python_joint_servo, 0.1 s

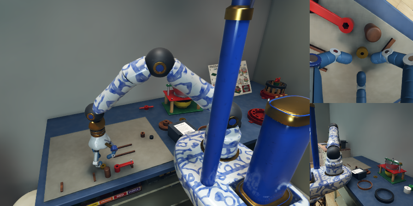R joints -73 45 -10 91 10 44 -31, 263 472 58, 0 0 -100, 0 100 0, 37, tips 0 -27 132, 23 13 132, -23 13 132. Torso joints 591. Base. Camera -415 500 686, 82 -34 -47, -39 -92 0
arm.servo_j([-1.279, 0.784, -0.166, 1.594, 0.172, 0.776, -0.537])
arm.gripper.move(0.037)
arm.move_thumb(0.000, -0.027, 0.132)
arm.move_index(0.023, 0.013, 0.132)
arm.move_middle(-0.023, 0.013, 0.132)
torso.move(0.591)
base.move(0.000, 0.000, 0.000)

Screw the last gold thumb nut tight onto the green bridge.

arm.servo_j([-1.284, 0.830, -0.165, 1.579, 0.166, 0.748, -0.526])
arm.gripper.move(0.041)
arm.move_thumb(0.000, -0.029, 0.132)
arm.move_index(0.025, 0.014, 0.132)
arm.move_middle(-0.025, 0.015, 0.132)
